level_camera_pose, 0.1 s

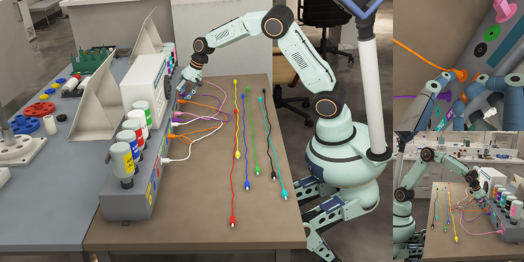R -122 696 1665, -45 89 4, -89 -46 7, 19, tips 0 -14 153, 17 9 108, -16 9 109. Base. Camera 767, -4 47 88, 100 9 0
R469674666455589504411454507019t500500500i500500500m500500500 B500500500

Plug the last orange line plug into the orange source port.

R467674666453588504412453507004t500522490
